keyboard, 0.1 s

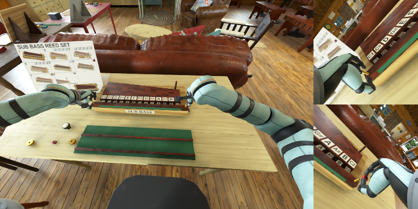R 149 418 336, 0 100 0, 15 0 99, 5, tips 15 26 90, 15 50 91, 5 37 54. L -340 456 361, 1 100 5, -5 5 -100, 17, tips 14 -19 90, 15 -60 91, 5 -37 62. Base. Camera 1331, -1 79 61, 100 1 0

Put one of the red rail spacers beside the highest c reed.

R> a2 f5 x5 L> x1
